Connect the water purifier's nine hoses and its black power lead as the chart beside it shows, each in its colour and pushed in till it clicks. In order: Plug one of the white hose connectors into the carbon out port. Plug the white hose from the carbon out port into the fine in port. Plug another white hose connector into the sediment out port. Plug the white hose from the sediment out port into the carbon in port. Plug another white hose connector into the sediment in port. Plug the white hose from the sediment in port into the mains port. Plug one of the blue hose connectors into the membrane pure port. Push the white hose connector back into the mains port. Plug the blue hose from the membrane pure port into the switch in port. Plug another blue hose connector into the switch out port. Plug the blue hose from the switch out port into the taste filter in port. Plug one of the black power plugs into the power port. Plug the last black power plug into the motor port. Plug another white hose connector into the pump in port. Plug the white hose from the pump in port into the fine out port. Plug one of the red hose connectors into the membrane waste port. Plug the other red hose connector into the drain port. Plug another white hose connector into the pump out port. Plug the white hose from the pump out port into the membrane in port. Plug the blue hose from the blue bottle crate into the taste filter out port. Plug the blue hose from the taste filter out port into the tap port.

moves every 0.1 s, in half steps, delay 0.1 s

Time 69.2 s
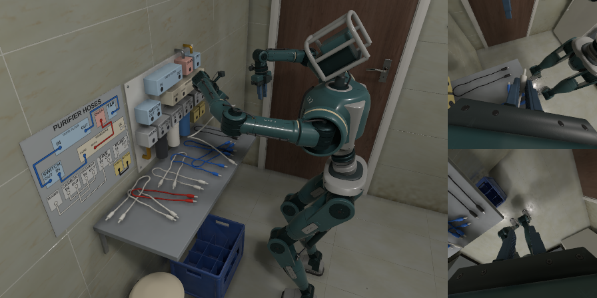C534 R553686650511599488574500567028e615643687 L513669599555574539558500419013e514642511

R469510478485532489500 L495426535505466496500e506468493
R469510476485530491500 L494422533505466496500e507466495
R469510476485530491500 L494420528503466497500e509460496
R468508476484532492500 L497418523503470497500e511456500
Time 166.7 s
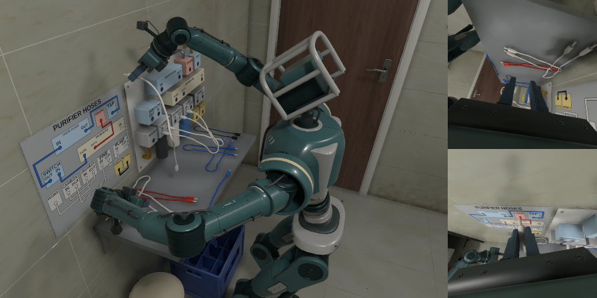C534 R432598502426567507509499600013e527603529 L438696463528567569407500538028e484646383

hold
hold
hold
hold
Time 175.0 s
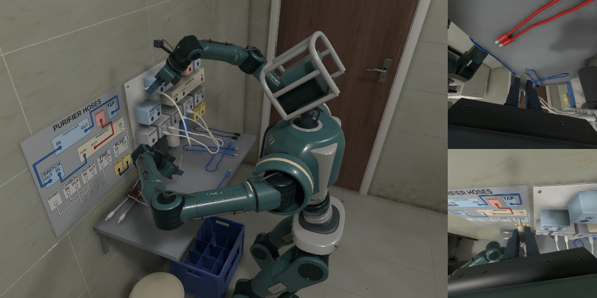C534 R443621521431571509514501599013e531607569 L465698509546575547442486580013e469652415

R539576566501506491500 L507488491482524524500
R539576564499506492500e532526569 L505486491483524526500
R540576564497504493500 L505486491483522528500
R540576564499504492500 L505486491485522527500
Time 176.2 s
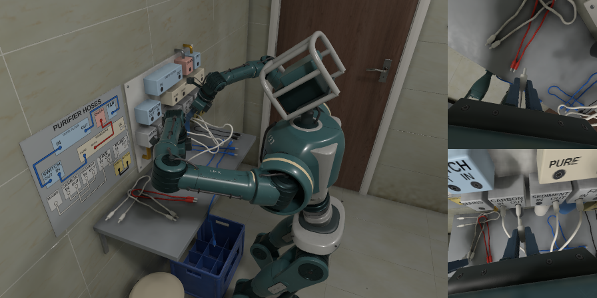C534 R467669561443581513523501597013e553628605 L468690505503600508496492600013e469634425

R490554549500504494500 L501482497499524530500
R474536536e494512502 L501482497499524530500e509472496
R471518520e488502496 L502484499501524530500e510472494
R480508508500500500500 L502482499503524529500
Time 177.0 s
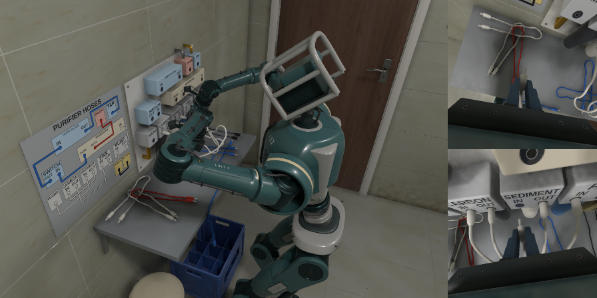C534 R463681573447583514526500597013e554635607 L469681504461590517536498593013e473624422

L504484500507520523500
L503488501507516517500
L501490502505512513500
L501494502503506507500
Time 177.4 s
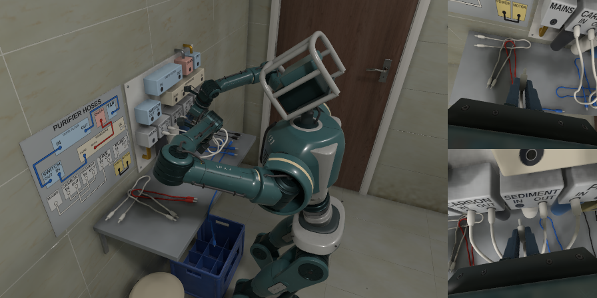C534 R463681573447583514526500597013e554635607 L469678505450582528548499588013e474623418

hold
hold
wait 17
R498500501
R496500501501504502500
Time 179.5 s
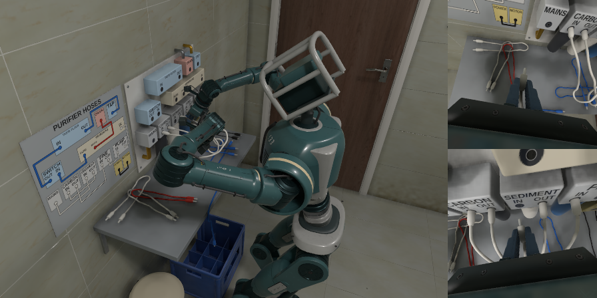C534 R463681573447583514526500597013e554635607 L469678505449581529550500587013e474623418

R492500501501508502500
R490500502501508502500
R491498504501510504500
R491498504501510504500
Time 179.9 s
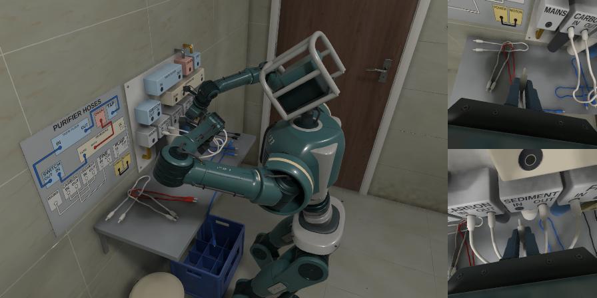C534 R461681574446583517531500595013e553634606 L469678505449581529550500587013e474623418

R491498504501510504500
R487500505501508504500
R487500505501506502500
R487500505
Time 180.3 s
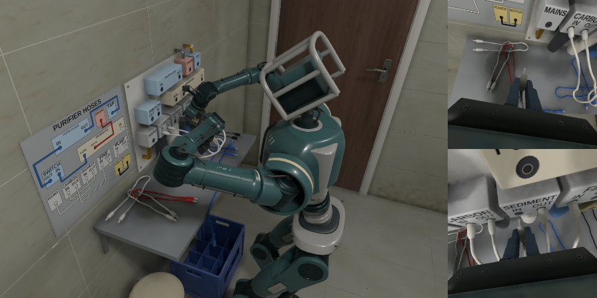C534 R459681575446581522538500593013e550634605 L469678505449581529550500587013e474623418

R487500505
R487500505
R489500504
R493500503
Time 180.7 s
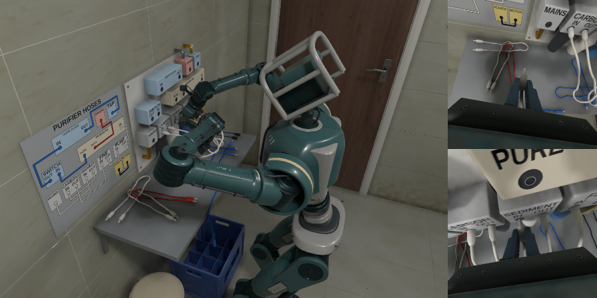C534 R456681576446581522538500592013e549635604 L469678505449581529550500587013e474623418

hold
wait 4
R493498503
R487498505
R483500507
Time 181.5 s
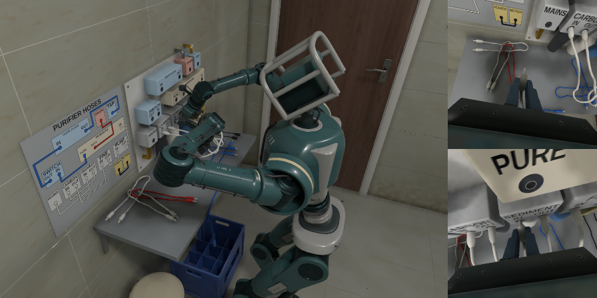C534 R455681576446581522538500593013e548635604 L469678505449581529550500587013e474623418

R483500507
R480500508
R478500509
R480500508
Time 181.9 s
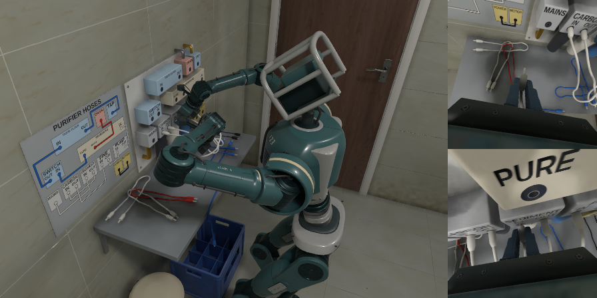C534 R454681577447582522538500592013e547635603 L470678505449581529550500587013e474623418

hold
hold
hold
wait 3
R486500503e499490496
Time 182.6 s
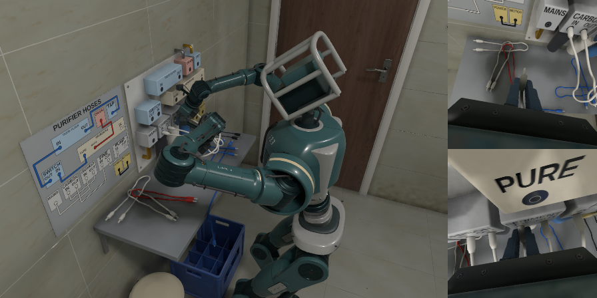C534 R453681577447582522538500592013e546635603 L470678505449581529550500587013e474623418

R490500502e499494498
R494500500
R497498499
R499498498
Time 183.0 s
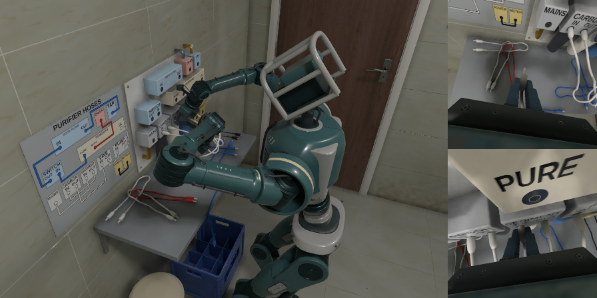C534 R453681577447582522538500592013e547634603 L469678505449581529550500587013e474623418

R503498497
hold
hold
hold
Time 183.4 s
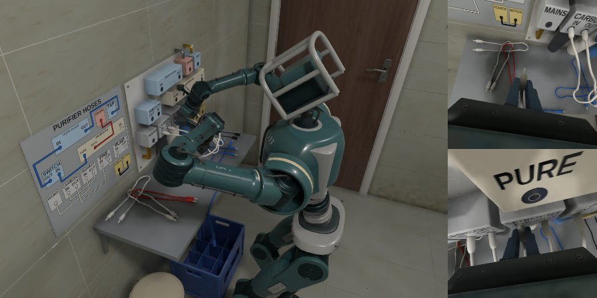C534 R453681577446581522538500592013e547634603 L469678505449581529550500587013e474623418

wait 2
R501500497500500500515 L493502514
R500500500 L484504530
R499502503 L474506549
R501500502 L467508563e494502554
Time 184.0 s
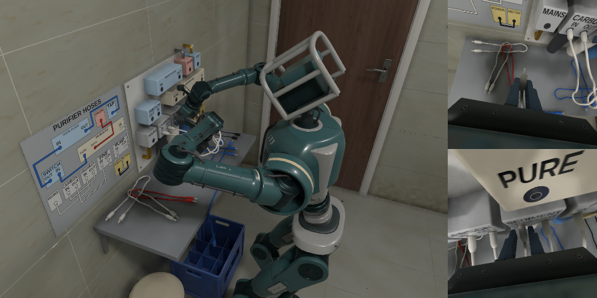C534 R453681577446581522538500592028e547634603 L467679509449581529550500587013e473624423

R511488496499500498500 L461510574e495504564
R524472490 L455512576e496510566
R535458486499498496500 L449514566
R543452485498498494500 L445514552
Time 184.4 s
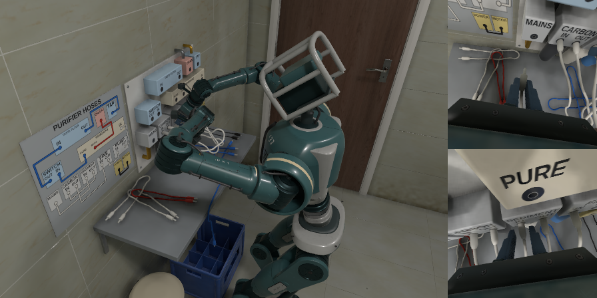C534 R455678576446581522538500592028e548633604 L459681523449581529550500587013e472625434

R561462491496496491500 L454514531501500502500
R580476500495496487500e554488522 L466510518
R595496512493494483500e567500527 L480506508
R602512519492492480500e576512530 L489502504
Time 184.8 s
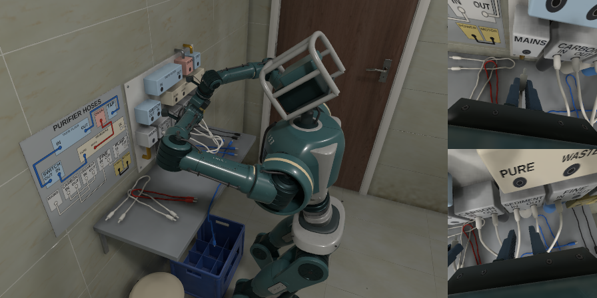C534 R468670574451585519536500593028e557630607 L450684531449581529550500587013e471629440

R607522524491490478500 L494502502
R609522525493490477500
R609522525493492477500
R607520524493492477500
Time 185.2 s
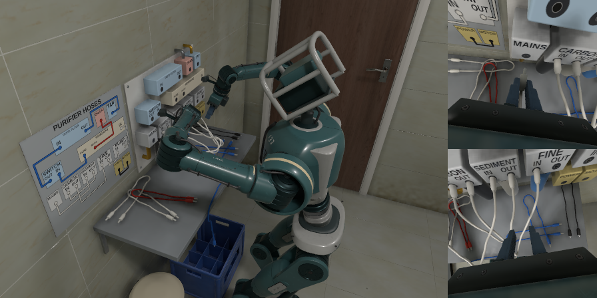C534 R494674580464593511529500596028e578636614 L448684531449581529550500587013e471629441

R598520523493492477500
R588518521494492481500
R571514517496494484500
R553510513497496488500
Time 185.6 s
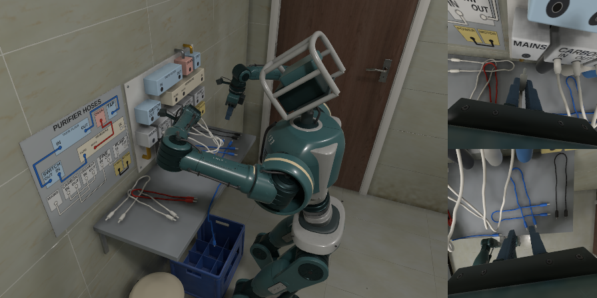C534 R511678584476597505524500597028e590641615 L448684531449581529550500587013e471629441

R527506509499498492500
R509502501
hold
R500500500
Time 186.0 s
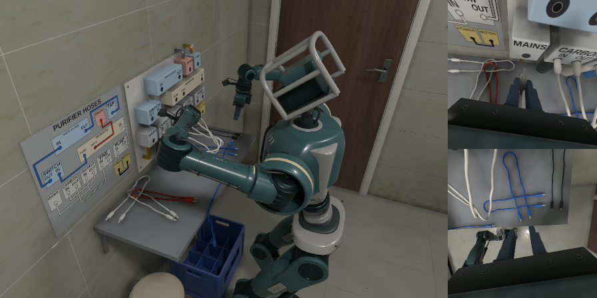C534 R518679586481598504522500598028e595643615 L448684531449581529550500587013e471629441

hold
hold
L494500502501498502500
L491500506501494504500
L490500506501490504500
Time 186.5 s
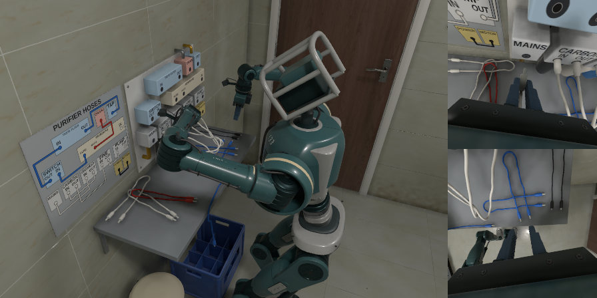C534 R519679586481598504522500598028e594643615 L447684532448580529549500587013e471629442

L490500508501490504500
L488500509502490506500
L486500508502490506500
L486500508501492504500
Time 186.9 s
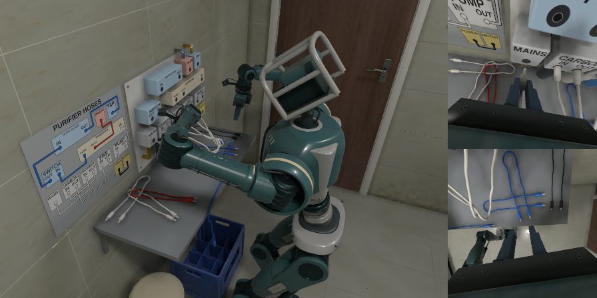C534 R519679586481598504522500598028e594643615 L445684533443578526543500591013e471629444

L486498508501494504500
L486498508
L485500506
L487500505
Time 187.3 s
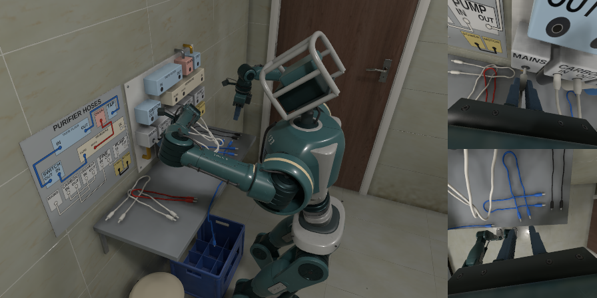C534 R518679586481598504522500598028e594643615 L442684535440576524538501592013e472630447

L487502505
hold
L494502502
hold
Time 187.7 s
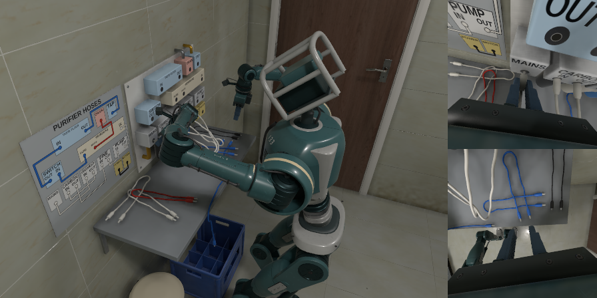C534 R519679586481598504522500598028e594643615 L440684535440576524538501592013e472631448

hold
L489502504
L483502507e501498504
L480502508e502498506
L474502510
L472502511
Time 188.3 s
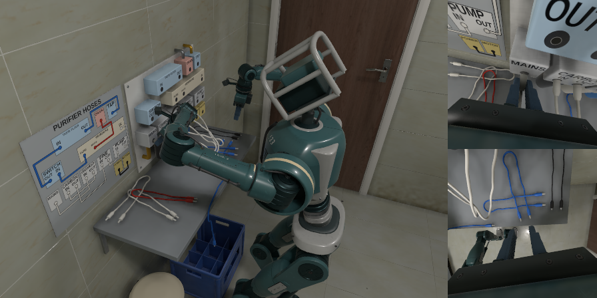C534 R519679586481598504522500598028e594643615 L439684536441577524538501592013e472630448

L472502511
L470502512
hold
hold
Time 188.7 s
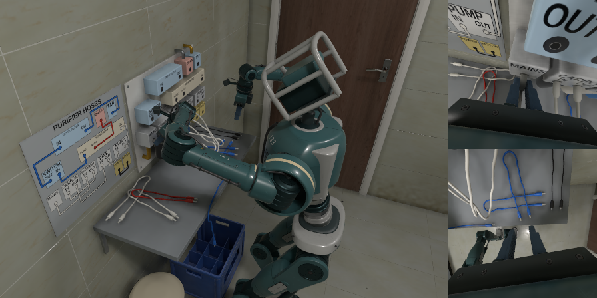C534 R519679586481598504522500598028e595643615 L439683536442578523538501592013e472631449

L476502510
L481502507
L487502505
L493502503
L498502501
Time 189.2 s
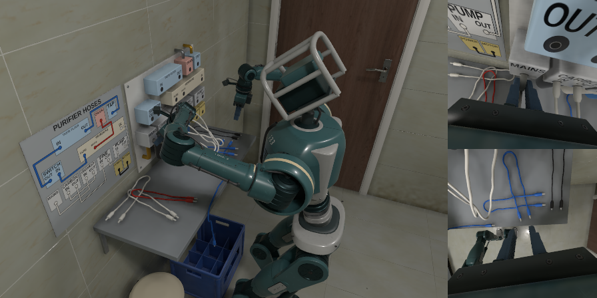C534 R519679586481598504522500598028e594643615 L439683536441577524538501592013e472631449

L504502499
hold
hold
hold
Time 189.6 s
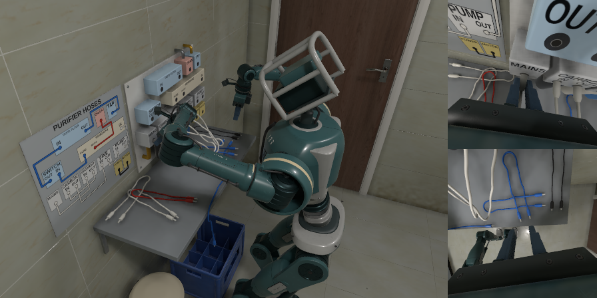C534 R518679586481598504522500598028e594643615 L439684536440576525538500592013e472630448

L502500499500500500515
L500500500
hold
L500498500500502500500
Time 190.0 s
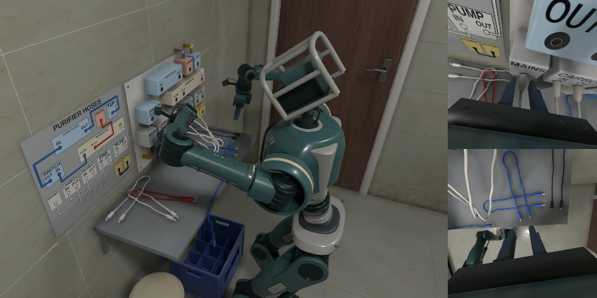C534 R519679586481598504522500598028e594643615 L439684536440576525538500592028e472631448

L511484496500504500500
L524468490500506500500
L538456487500510500500e506470476
L544454487499514498500e506468472
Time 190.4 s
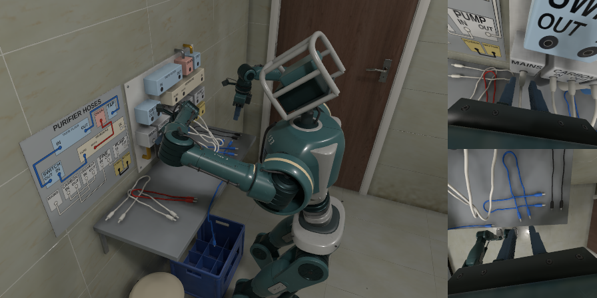C534 R518679586481598504522500598028e594643615 L444678534441576528543500590028e472627444

L556460489496520495500e504476473
L568474492494526491500e503482475
L572492497493532488500e501492480
L572504502490534487500e500498489
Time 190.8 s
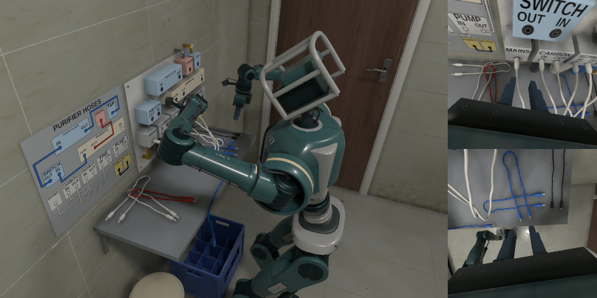C534 R519679586481598504522500598028e594643615 L457672532451580535559500581028e473623439

L571512504488534486500
L572514503487534488500
L572516502487536488500
L572516502487536490500
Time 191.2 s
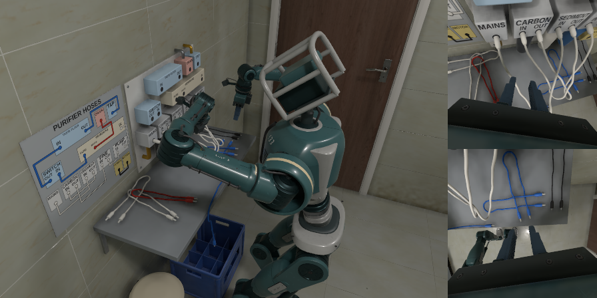C534 R519679586481598504522500598028e594643615 L471674533466586538576501566028e473624439

L569518505490536491500
L567524506491538495500
L561528508494538496500e499508513
L558532509495538498500e498514516
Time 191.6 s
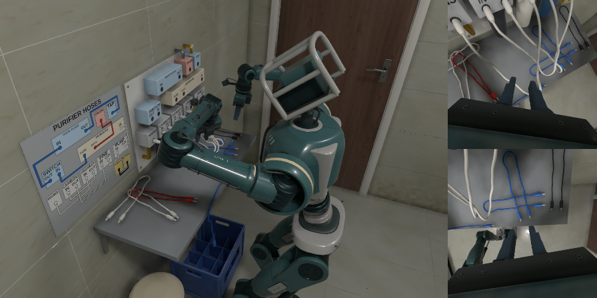C534 R518679586481598504522500598028e594643615 L487679534483591539592500539028e472626442

L553536513500538500500e495522515
L549540515504538500500
L545544516507538501500
L540548519509538501500
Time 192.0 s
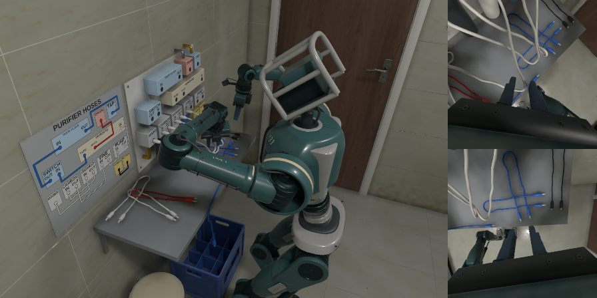C534 R518679586481598504522500598028e594643615 L497686537493590543599500515028e471630444

L535550518513536499500
L533550519514534499500
L533550519516536498500
L535552518514536499500
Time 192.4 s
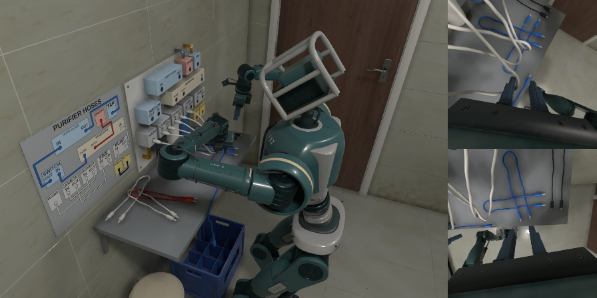C534 R518679586481598504522500598028e594643615 L504698542508585553599500485029e469643445

L538554515514534497500
L543556511510532494500
L544558502504526494500e501542508
L543556496500518494500e503530512
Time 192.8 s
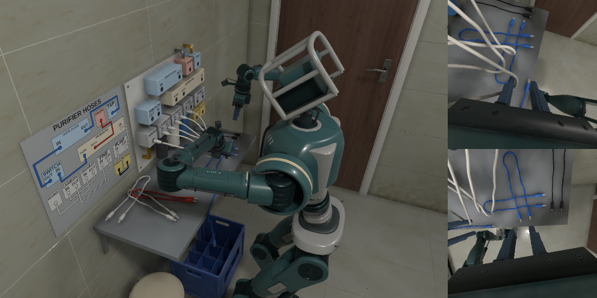C534 R518679586482598504522500598028e594643615 L505706546517580558595504468032e468651445

L546546492e503524512
Re500498500 L548538492494510490505e501528513
L552528490491512488500
L554526489
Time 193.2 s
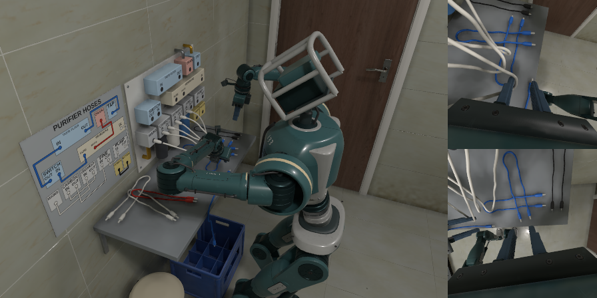C534 R518679586482598504522500598028e594642615 L504710546517579559594506465034e468654445

hold
hold
hold
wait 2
L538524493
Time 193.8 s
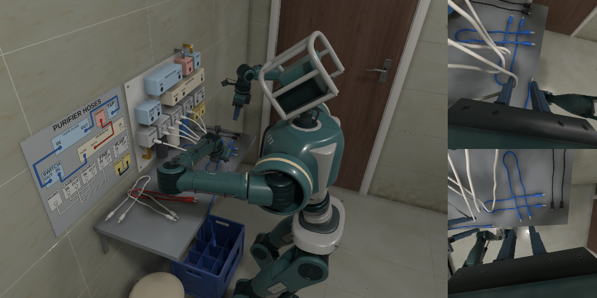C534 R518679586482598504522500598028e595642615 L504710546517579559593506465034e468654445

L523522499
L510520503
L500514504
L489506504
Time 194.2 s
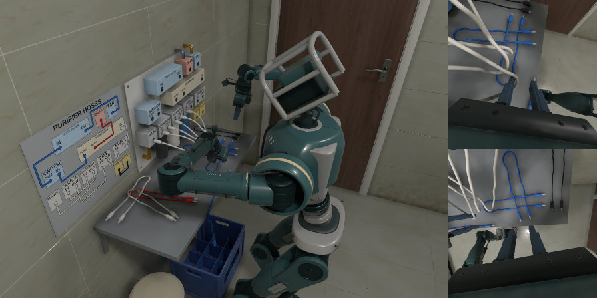C534 R518679586481598504522500598028e595642615 L502711547520580557593503462030e468655445

L482494503
L484476493
L489458483499500498515e494472481
L491446478
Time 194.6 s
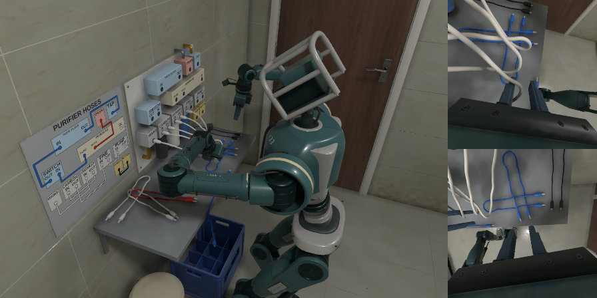C534 R519679586481598504522500598028e595642615 L498707546524580555592500461033e468654443

L491446478500498500496
L494452481
L495460483
L496476491
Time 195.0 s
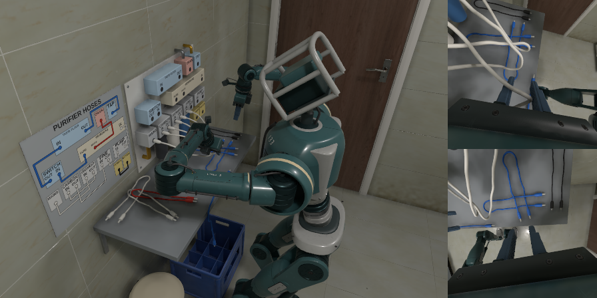C534 R518679586481598504522500598028e595642615 L497696541523580556592500461029e467648438

hold
hold
hold
hold
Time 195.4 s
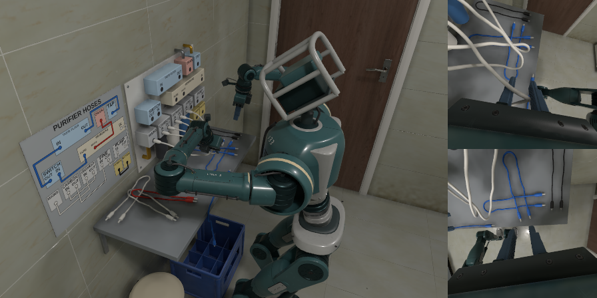C534 R518679586481598504522500598028e595643615 L497695541523580556592500461029e467648437

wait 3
L499498498494500502500
L497496499489500504500
L496494500483500507500
L496494500481500507500
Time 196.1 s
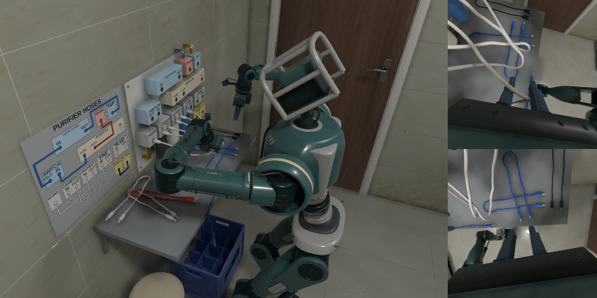C534 R518679586481598504522500598028e595643615 L496695541522582553592500461029e467646439

L495492498481500507500
L495492498481500507500
L495492498481500507500
L495494498481500507500
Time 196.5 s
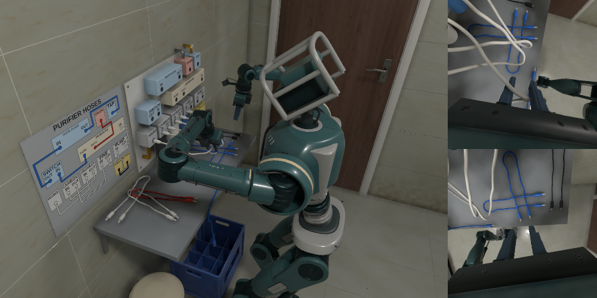C534 R519679586481598504522500598028e595643615 L495693540517590541592500461029e469641445

L495494498481500507500
L495490498481500507500e514470529
L494484496481500507500
L495476493482500509500
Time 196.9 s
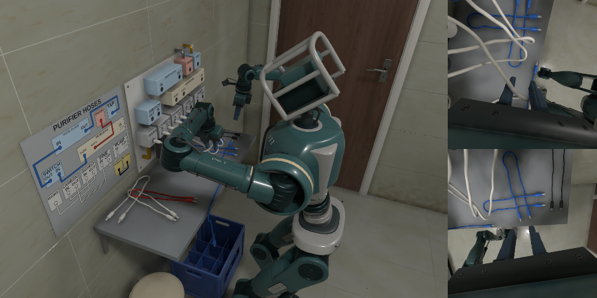C534 R518679586481598504522500598028e595642615 L494691540512596526592499461029e472634453

L493464488482500509500
L491450482483500507500
L491450484485500506500
L494458485489500504500
